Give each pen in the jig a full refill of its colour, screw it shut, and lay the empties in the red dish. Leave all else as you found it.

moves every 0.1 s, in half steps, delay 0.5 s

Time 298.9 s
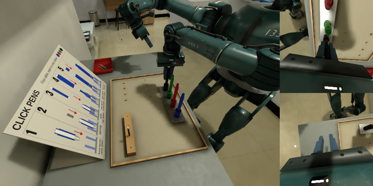C546 R515583426551585514526500403020e531540478 L532603373501600499401501489013e577547313

L498500502502390502500
L498500500502392502500e502488500
L498500500500392502500
L498500500500392502500
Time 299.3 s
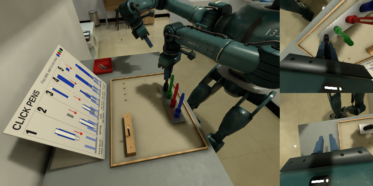C546 R515583426551585514526500403020e531540478 L533603373501600500441500419013e577545314

L498498500500390502500e502486502
L498500500502390502500
L498500500500390502500e504480504
L498500500500390500500
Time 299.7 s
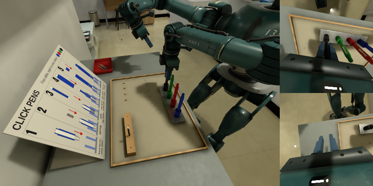C546 R515583426551585514526500403020e531540478 L533602373501600500519500402013e578543314

L498500500500390500500
L500500500500398502500e504480504
L500500500500436502500
hold
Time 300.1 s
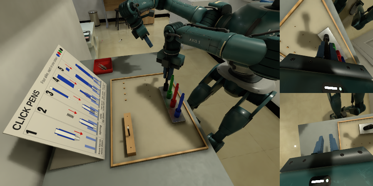C546 R515583426551585514526500403020e531540478 L533602373501600500585500447013e578540314

hold
hold
L500500500500546500514
L500500500500592500511
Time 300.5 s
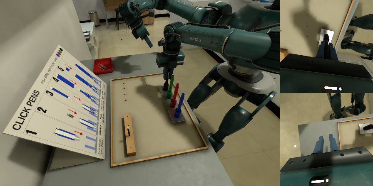C546 R515583426551585514526500403020e531540478 L532602373500600500597500524013e579536315

L500500500500608500500e498514496
L500500500500608500500
L500498500500608500500
L500500498500610500500
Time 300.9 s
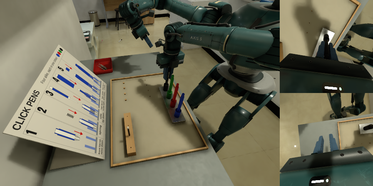C546 R515583426551585514526500403020e531540478 L532602373500600500596500530014e579537315

L500500500498610500500e498508500
L500500500498610500500
L500500500500610500500
L500502500500608498500
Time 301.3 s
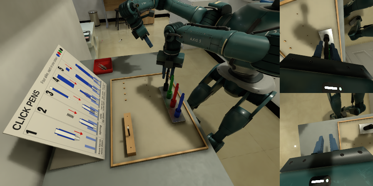C546 R515583426551585514526500403020e531540478 L532602373500600501592500461024e578539314

L500502500500608500500e498508500
L500500502500610500500
L500498500500610500500
L500500500498608500500e498508502
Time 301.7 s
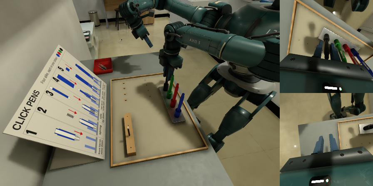C546 R515583426551585514526500403020e531540478 L532602373500600500533500406024e578542314

L500502498498608500500
L500500500500610500500
L500500500500610500500e500506498
L500500500500610500500
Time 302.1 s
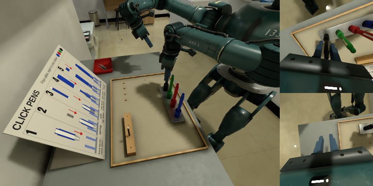C546 R515583426551585514526500403020e531540478 L532602373500600500453500412024e577545313

L500500500500610500500
L500500500500610500500e500504498
L500500500498610500500
L500500500498608500500
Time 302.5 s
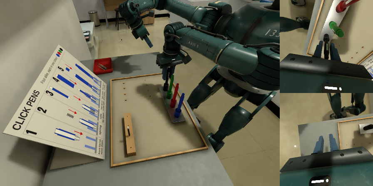C546 R515583426551585514526500403020e531540478 L532602373500600500403500475024e577548313

L500500500500608500500
L500500500500610500500e502502496
L500500500500610500500
L500500500500610500500
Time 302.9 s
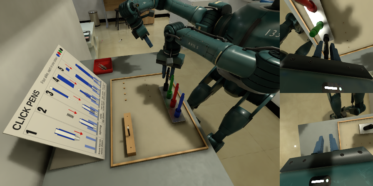C546 R515583426551585514526500403020e531540478 L532602373500600500416500555024e577549313

L500500500500610500500e500506498
L500500500500602500500
L500500500500562500500
L500500500500522500500
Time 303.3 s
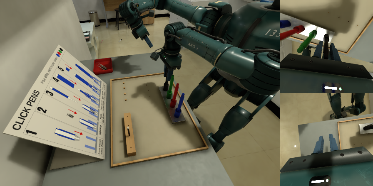C546 R515583426551585514526500403020e531540478 L532602373500600500483500599024e577550313

hold
hold
L500500500500494500484
L500500500500482500500
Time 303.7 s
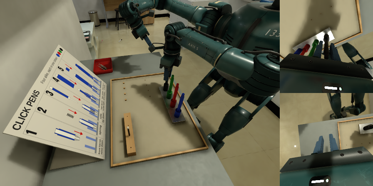C546 R515583426551585514526500403020e531540478 L532602373500600500560500580024e577551313

L500500500500446500500e500490502
L500500500500410500500
L498500500500394500500
L498500500500392500500
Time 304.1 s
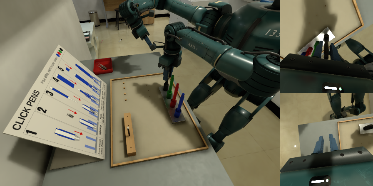C546 R515583426551585514526500403020e531540478 L532602373500600500567500574024e577552313

L500500500500392500495e500490502
L500500500500392500500
L500500500500390502500
L500500500500392502500
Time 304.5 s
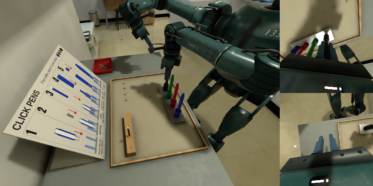C546 R515583426551585514526500403020e531540478 L532602373500600500525500597013e577550313

L500500500500392500504e500492502
L498500500500390500500
L500500500500392500500e502490500
L500500500500392500500
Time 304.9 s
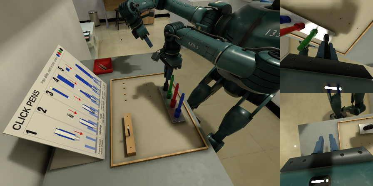C546 R515583426551585514526500403020e531540478 L532602373500600500455500589013e577549313

L500500500500390500500
L500500500500390502500e500490502
L500500500500390502500
L498500500502392500500e502488500
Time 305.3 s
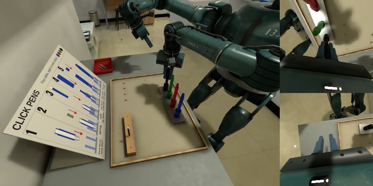C546 R515583426551585514526500403020e531540478 L532602373500600499402501518013e577548313

L498500500502392500500
L500500502500390502500
L500500502500392502500e502490500
L498500500500392500500
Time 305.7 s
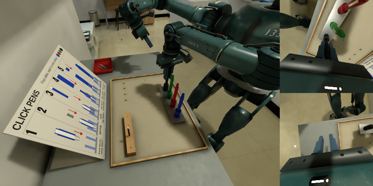C546 R515583426551585514526500403020e531540478 L533602373500600499414500449013e577546313

L498500500500392500500e504486500
L500500500500392502500
L500500500500392502500e504484500
L498500500500390500500
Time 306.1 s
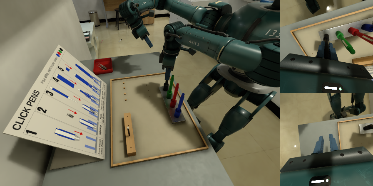C546 R515583426551585514526500403020e531540478 L533602373501600500479500402013e577544313

L498500502500392500500
L500500502500392502500e504480504
L500500500500390502500
L500500500500398502500
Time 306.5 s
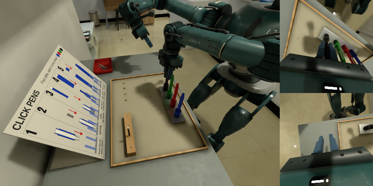C546 R515583426551585514526500403020e531540478 L533602373501600500557500418013e578542314

L500500500500438500500
L500500500500478500500
hold
hold
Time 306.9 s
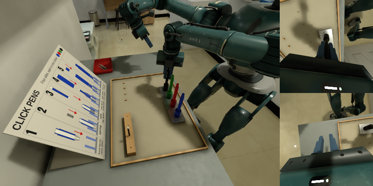C546 R515583426551585514526500403020e531540478 L532602373501600500599499486013e578538315

L500500500500546500514e500502498
L500500500500592500511
L500500500500608500500
L500502500500610500500e498516494
